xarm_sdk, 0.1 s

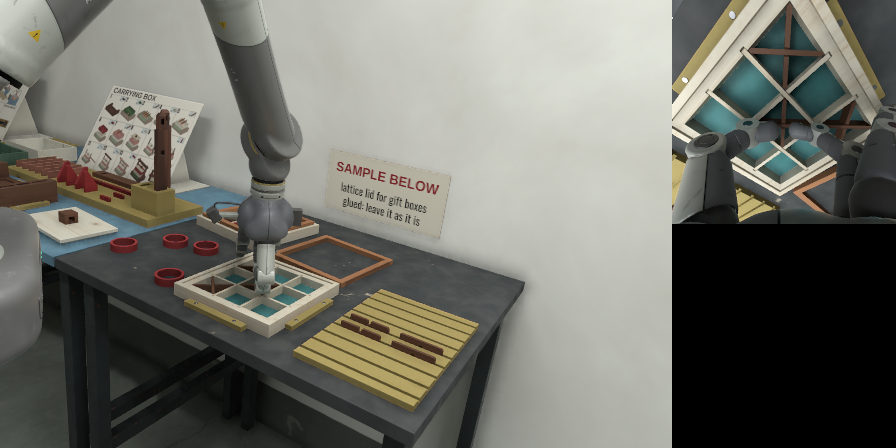R 517 207 22, 1 4 -100, 27 96 4, 11, tips 0 -18 156, 30 122 159, 0 16 159, -30 122 159. Camera 175 -613 447, 49 82 -31, 87 -48 11
arm.set_servo_cartesian([517.2, 207.3, 22.3, 177.6, 0.0, 164.3])
arm.set_gripper_position(60)
arm.move_thumb(0.0, -17.8, 156.2)
arm.move_index(30.3, 122.1, 159.3)
arm.move_middle(0.0, 16.2, 159.5)
arm.move_ring(-30.3, 121.9, 159.5)

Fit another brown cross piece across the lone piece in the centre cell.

arm.set_servo_cartesian([517.2, 207.5, 22.2, 177.5, -0.2, 164.1])
arm.set_gripper_position(86)
arm.move_thumb(0.0, -21.8, 160.2)
arm.move_index(30.3, 126.0, 155.4)
arm.move_middle(0.0, 18.2, 160.5)
arm.move_ring(-30.3, 125.5, 156.0)
